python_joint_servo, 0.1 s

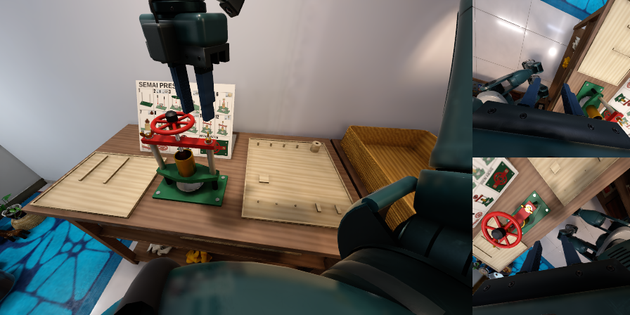R joints 146 24 -113 98 -40 89 122, 367 -77 347, 0 -1 -100, -86 -52 0, 38. L joints 119 65 -81 119 -60 113 -53, 326 270 301, 0 0 -100, 91 -41 0, 42. Torso joints 291. Base. Head -24 42. Camera 106 -34 466, 68 -30 -67, -41 -91 0
right.servo_j([2.556, 0.411, -1.975, 1.707, -0.702, 1.562, 2.122])
right.gripper.move(0.038)
left.servo_j([2.073, 1.130, -1.416, 2.073, -1.056, 1.976, -0.924])
left.gripper.move(0.042)
torso.move(0.291)
base.move(0.000, 0.000, 0.000)
head.move(-0.417, 0.732)

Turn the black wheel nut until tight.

right.servo_j([2.566, 0.452, -1.938, 1.769, -0.703, 1.580, 2.019])
left.servo_j([2.073, 1.129, -1.417, 2.074, -1.057, 1.976, -0.924])
